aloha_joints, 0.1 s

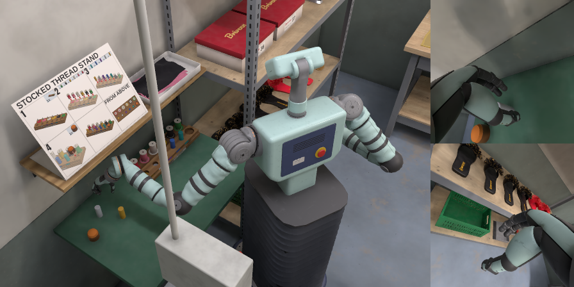R joints -38 30 -5 136 28 -62 34, 223 -299 9, 0 0 -100, 100 1 0, 55, tips 13 5 105, 18 73 105, 3 73 106. L joints -1 46 35 85 49 -90 62, 328 701 103, 0 -2 -100, -44 -90 1, 40, tips 13 -13 105, 18 -66 106, 3 -66 105. Torso joints 285. Base. Camera -938 770 1544, 64 -30 -71, -44 -90 -2
[-0.022, 0.811, 0.608, 1.487, 0.849, -1.569, 1.078, 0.50, 0.013, -0.013, 0.105, 0.018, -0.066, 0.106, 0.003, -0.066, 0.105, -0.664, 0.519, -0.094, 2.381, 0.493, -1.074, 0.597, 0.69, 0.013, 0.005, 0.105, 0.018, 0.073, 0.105, 0.003, 0.073, 0.106, 0.285, 0.000, 0.000, 0.000]

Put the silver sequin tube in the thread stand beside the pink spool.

[-0.025, 0.842, 0.633, 1.379, 0.826, -1.485, 1.027, 0.50, 0.013, -0.013, 0.105, 0.018, -0.066, 0.106, 0.003, -0.066, 0.105, -0.663, 0.519, -0.094, 2.380, 0.493, -1.075, 0.597, 0.69, 0.013, 0.005, 0.105, 0.018, 0.074, 0.105, 0.003, 0.074, 0.106, 0.285, 0.000, 0.000, 0.000]
